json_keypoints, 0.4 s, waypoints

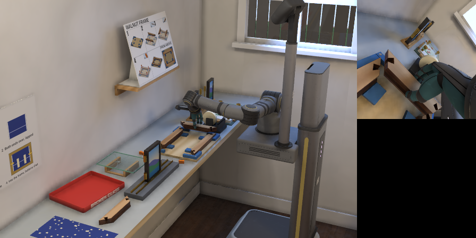R 410 152 63, -1 -2 -100, 2 -100 1, 29, tips 13 18 105, 17 60 105, 3 60 106. Base. Camera -640 2476 1102, 42 -83 -37, -89 -45 0
{"arm": {"points": [411.6, 153.6, 182.6, 409.7, 176.6, 62.2, 410.7, 127.1, 63.0], "thumb": [12.8, 17.8, 104.7], "index": [17.5, 59.8, 105.3], "middle": [3.1, 59.9, 105.6]}, "base": [0.0, 0.0, 0.000]}

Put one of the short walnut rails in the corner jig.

{"arm": {"points": [412.3, 152.7, 172.7, 410.5, 168.1, 52.5, 411.2, 133.7, 53.0], "thumb": [12.8, 25.9, 103.3], "index": [17.7, 55.4, 104.5], "middle": [3.1, 57.1, 104.7]}, "base": [0.1, -0.2, 0.000]}
